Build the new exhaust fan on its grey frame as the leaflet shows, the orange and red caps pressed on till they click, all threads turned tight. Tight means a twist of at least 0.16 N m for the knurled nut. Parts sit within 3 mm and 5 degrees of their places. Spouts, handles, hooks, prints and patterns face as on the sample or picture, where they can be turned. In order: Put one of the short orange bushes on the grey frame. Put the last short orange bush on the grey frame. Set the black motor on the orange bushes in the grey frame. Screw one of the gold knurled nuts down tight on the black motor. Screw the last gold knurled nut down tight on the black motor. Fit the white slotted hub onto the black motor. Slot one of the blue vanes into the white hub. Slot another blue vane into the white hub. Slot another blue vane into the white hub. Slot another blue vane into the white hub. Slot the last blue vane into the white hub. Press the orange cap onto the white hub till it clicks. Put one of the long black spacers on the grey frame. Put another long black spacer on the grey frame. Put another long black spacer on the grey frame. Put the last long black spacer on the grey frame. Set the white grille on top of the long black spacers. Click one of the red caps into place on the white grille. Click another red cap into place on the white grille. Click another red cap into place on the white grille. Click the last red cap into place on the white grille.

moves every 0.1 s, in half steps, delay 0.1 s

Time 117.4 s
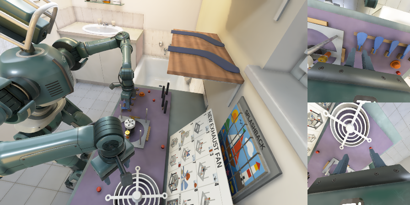C543 R482630297500600500432500427063e410581277 L476660410500600499512501599021e459588481

hold
hold
hold
L501512502
L501524502
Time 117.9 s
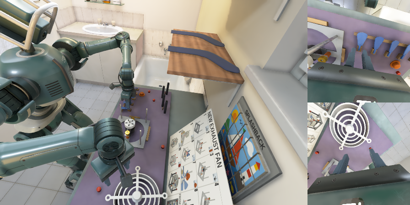C543 R482630297500600500432500427063e410581277 L476661410500600499512501599021e459588481

L501530502
L500528500
L500516500
L500504500
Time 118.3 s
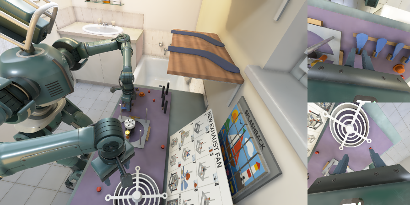C543 R482630297500600500432500427063e410581277 L476667411500600500512501599021e460591480

hold
L500500500500500500479
hold
hold
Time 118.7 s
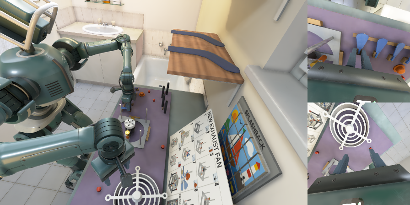C543 R482630297500600500432500427063e410581277 L477667411500600499512501599011e460592480

hold
hold
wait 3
L500482500e497486500
L500466500e494474502
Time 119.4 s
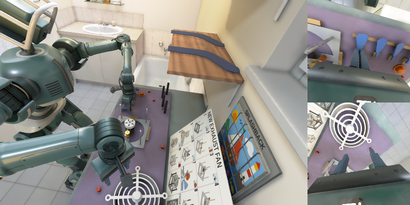C543 R482630297500600500432500427063e410581277 L477667411500600500512500599004e460592480

L500454500e494476502
L500450500e494480505
L501450502e492476503
L500450503
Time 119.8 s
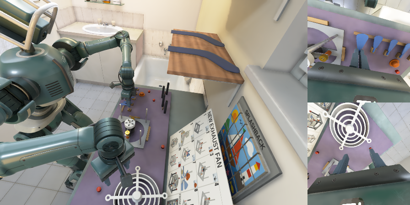C543 R482630297500600500432500427063e410581277 L476657411500600499512501599004e459586481

L498448501
L499448498502500499500
L502450493503498500500
L502452486501496502500
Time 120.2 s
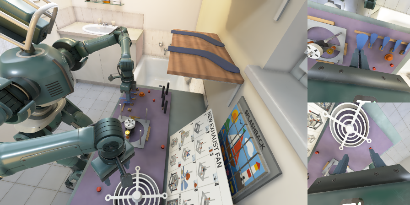C543 R482630297500600500432500427063e410581277 L476646411500600499512501599004e457581482

L502456470498494501500
L503462452498490501500
L503476426498484501500
L505486405498480501500e515488412
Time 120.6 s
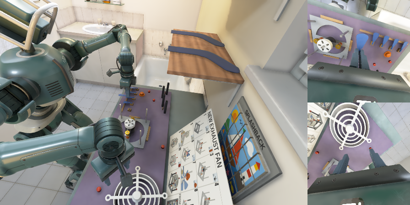C543 R482630297500600500432500427063e410581277 L477636404499600499507501600004e458577476

L504494398498478501500e511490403
L506500397496478501500e506496404
L506512409496480501500
L505524428497484500500
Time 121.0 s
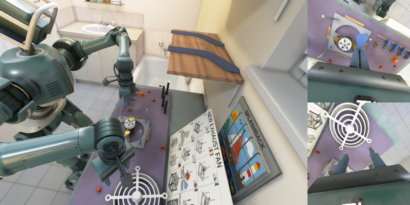C543 R482630297500600500432500427063e410581277 L479634382498600498490502600004e460575455

R500500500 L502536453497490500500
L500544474497494500500
L501544489
L500538497
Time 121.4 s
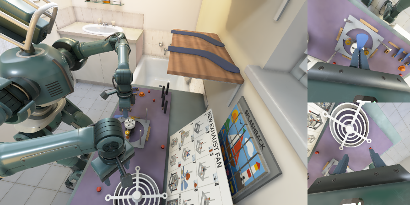C543 R482630297500600500432500427063e410581277 L479641371498600496482504598004e461580444

L500522500
hold
hold
L498500501
L498504501
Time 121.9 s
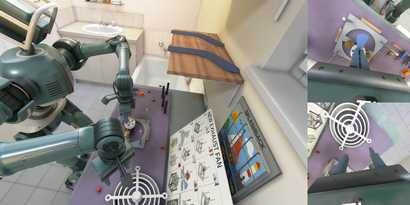C543 R482630297500600500432500427063e410581277 L480646370498600496481504598004e462582443

L500508500
L500510500
L500508500
L500508500
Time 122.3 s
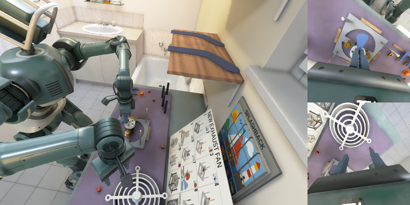C543 R482630297500600500432500427063e410581277 L479648370498600496481504598004e462583443

L500508500
L500510500
L500510500
L500508500
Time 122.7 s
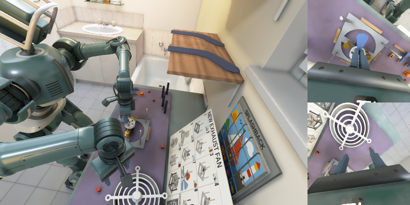C543 R482630297500600500432500427063e410581277 L479650370498600496481504598004e462584443

L500508500500500500510
L500506500500500500508
hold
hold
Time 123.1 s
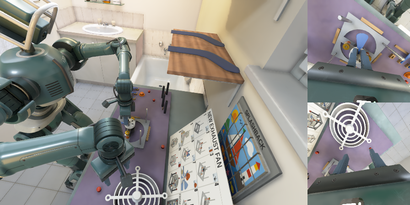C543 R482630297500600500432500427063e410581277 L479652370498600496481504598012e463585443

hold
hold
L501478502
L501460507500500500509
L501456534500504500500
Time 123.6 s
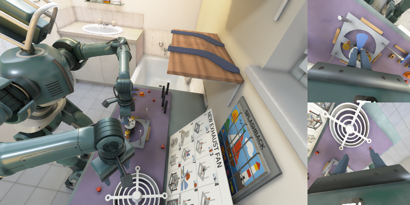C543 R482630297500600500432500427063e410581277 L479650371498600496481504598012e462584444

L503466566502506499500
L506488592502508499500e496484586
L505510605500510500500e494494596
L507520606501510502500
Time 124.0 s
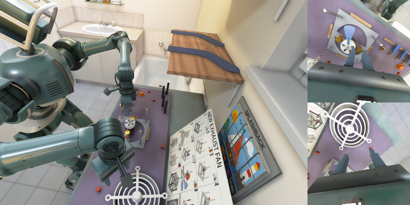C543 R482630297500600500432500427063e410581277 L480643384499600496486504599021e462579456

L505518605503510500500
L505520608502510499500
L507518606502510499500
L505518605503510500500
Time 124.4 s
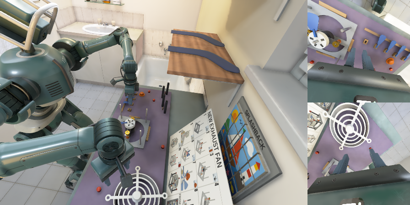C543 R482630297500600500432500427063e410581277 L481647407499600496493503600021e458582479

L505520605503510500500e461514584
L507520606502510499500e455510578
L508518608502508499500
L505518605503508500500
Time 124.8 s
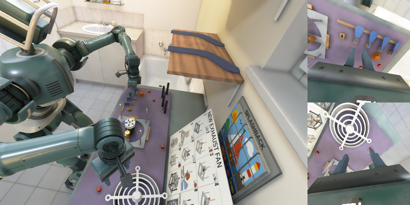C543 R482630297500600500432500427063e410581277 L481652431499600497501503600021e449585498

L505518605503510500500
L505518605502510499500
L505520598502508499500
L504524570503506500500
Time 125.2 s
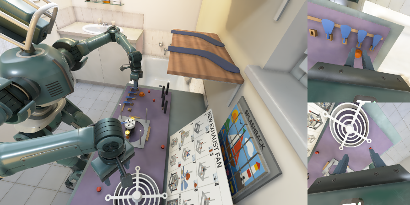C543 R482630297500600500432500427063e410581277 L482656455500600498509502600021e437591513

L504526538503504500500
L502518516500502500500
hold
hold
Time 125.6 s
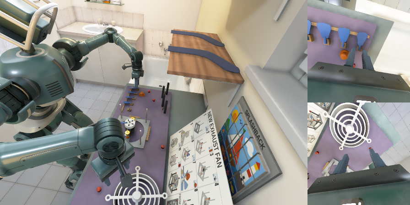C543 R482630297500600500432500427063e410581277 L482661465499600499512501599021e431594518

hold
hold
hold
L500512500
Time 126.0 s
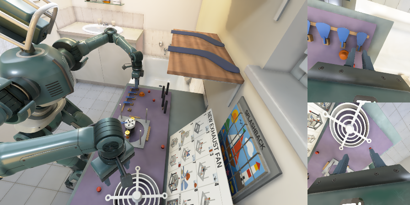C543 R482630297500600500432500427063e410581277 L482661465500600499512501599021e431595518

L502524499
L502526499e506500495
L500524500
L500514500
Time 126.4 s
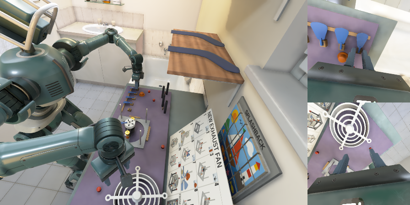C543 R482630297500600500432500427063e410581277 L482666465499600499512501599021e432595517

hold
hold
L500500500502500499479
hold
hold
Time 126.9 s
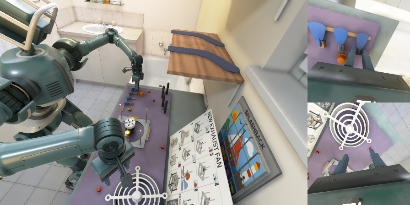C543 R482630297500600500432500427063e410582277 L483667465500600499512501599021e432595517

hold
hold
hold
hold
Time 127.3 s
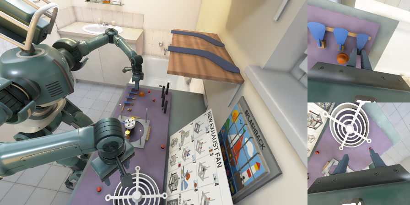C543 R482630297500600500432500427063e410582277 L482667465500600500512500599009e432595517

L499500498
hold
hold
L499482498
L499464498
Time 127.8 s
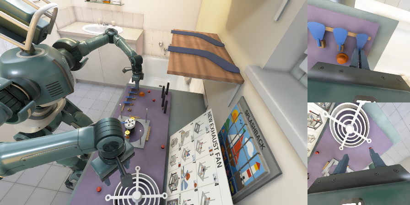C543 R482630297500600500432500427063e410582277 L482666465500600500512500599004e432595517

L500452500
L500448500
L500448497501498502500
L500450490501496502500
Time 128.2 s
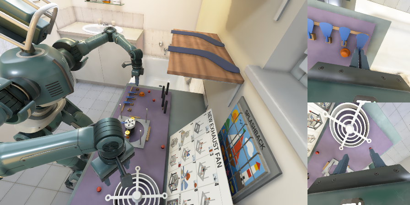C543 R482630297500600500432500427063e410582277 L482656465500600499512501599004e431593518

L500452480500490500500
L500456464500484500500
L499466437500472500500e534468466
L500474412500460500500e548462450
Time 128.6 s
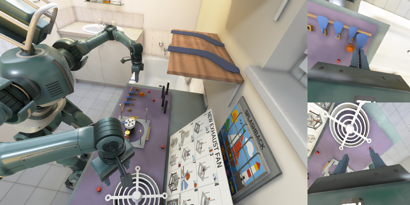C543 R482630297500600500432500427063e410582277 L483646459500600499502501600004e433589516

L499480397497454500500e553468441
L499486394497452500500e552470434
L499490394498450501500e551470425
L499490392497450500500e547472420
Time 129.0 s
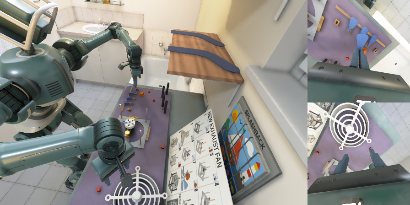C543 R482630297500600500432500427063e410581277 L483642436499600499467501594004e445582502

L498488393497450500500e542476417
L497488396497452500500e535478415
L499490394497452500500e531480410
L499488394499452498500e524480408
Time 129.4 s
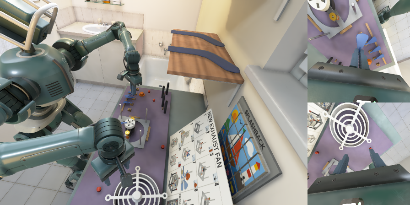C543 R482630297500600500432500427063e410581277 L483639412500600498434501575004e454576483

L499488394499450498500e518484402
L499490394497450500500e511486400
L499490392497452500500
L499490394499452498500
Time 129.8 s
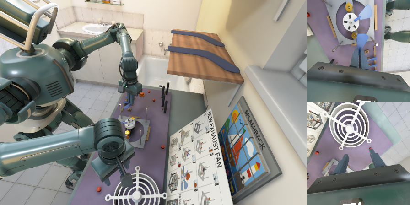C543 R482630297500600500432500427063e410581277 L483636388500600497411502546004e458572462

L498500406499456498500
L500514422499464498500
L502532448499476498500
L501542472499486498500
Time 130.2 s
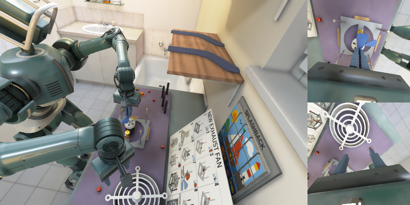C543 R482630297500600500432500427063e410581277 L483637369502600498401502517004e458573441

L500544490
L500538497
L500522500
hold
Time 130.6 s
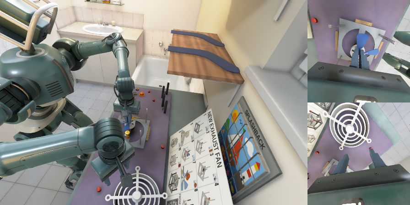C543 R482630297500600500432500427063e410581277 L484646366502600498401503512004e459577437

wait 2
L500500500
L500502500
L500504500497500500500
L500506500
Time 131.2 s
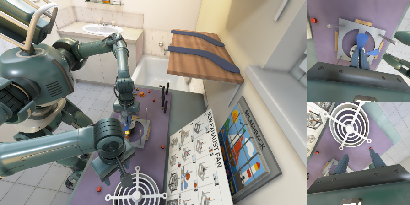C543 R482630297500600500432500427063e410581277 L484647366503600497401503513004e459578437

L501506502
L500508500
L500510500
L500510500
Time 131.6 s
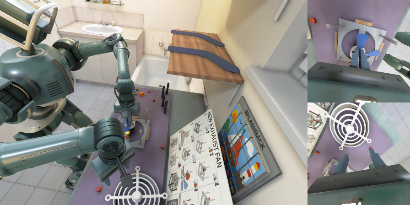C543 R482630297500600500432500427063e410581277 L484648367503600496401503513004e459578437

L500510500
L500512500
L500510500
L500508500500500500510
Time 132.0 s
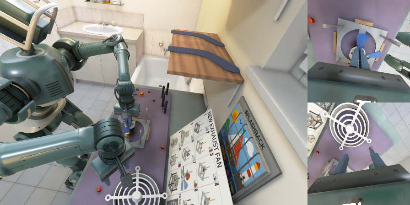C543 R482630297500600500432500427063e410581277 L484651367503600496401503513004e460579437

L500504500500500500508
hold
hold
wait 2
L500482500
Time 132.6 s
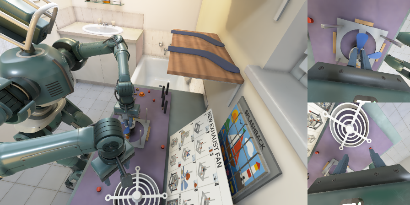C543 R482630297500600500432500427063e410581277 L484651367503600496401503513012e460580437

L501464504500504500509
L498458527500522500500
L495466552501540502500
L497490574503554500500e504486573
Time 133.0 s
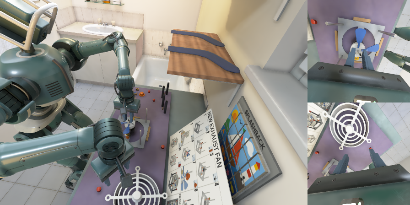C543 R482630296500600500432500427063e410581277 L483644371502600496403503524021e460577440

L494514583502564499500
L494524586501568502500
L494526586501570502500
L492526587503570500500
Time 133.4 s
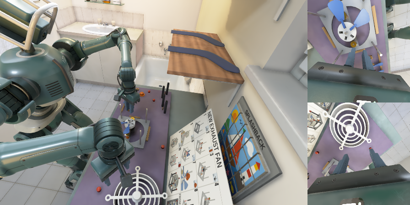C543 R482630297500600500432500427063e410581277 L481648391500600496430503572021e461578463

L493526589503568500500
L493526589503568500500e486518579
L494526586503568500500e481514573
L495524585502568499500e477516574
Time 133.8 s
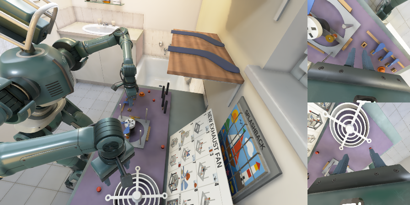C543 R482630297500600500432500427063e410581277 L479653409500600498470502595021e459582477

L494524581502564499500
L496528556503544500500
L498530530503524500500
L500518510
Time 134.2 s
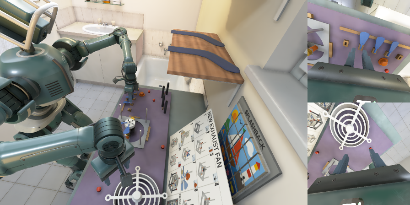C543 R482630297500600500432500427063e410581277 L478660424500600499511501599021e454586491

L500504503500502500500
L500500500
hold
L502502499
L500512500
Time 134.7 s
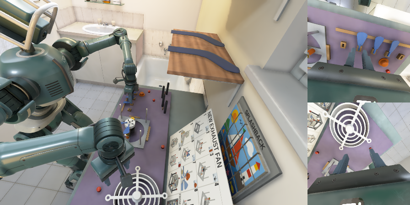C543 R482630297500600500432500427063e410581277 L478661424500600499512501599021e454587492

L498522501
L498526501
L500526500
L500516500
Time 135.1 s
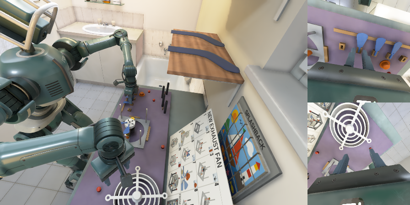C543 R482630297500600500432500427063e410581277 L478665424500600499512501599021e454589492

hold
L500500500
L500500500500500500479
hold
